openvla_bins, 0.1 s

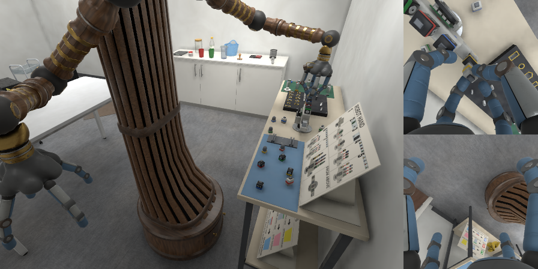R -400 195 568, 3 83 56, 43 -52 74, 195, tips 0 -110 179, 109 0 179, 0 109 179, -109 0 179. L 622 -239 1195, -9 86 51, -92 -26 28, 11, tips 0 16 177, 48 0 183, -1 -15 178, -35 0 177. Base. Camera 1448, -3 -83 -56

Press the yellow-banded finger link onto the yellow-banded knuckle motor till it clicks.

128 128 128 128 128 128 255 128 128 128 128 128 128 128 128 128 128 128 128 128 131 130 128 132 127 0 128 128 128 128 128 128 128 128 128 128 128 128 128 128 128
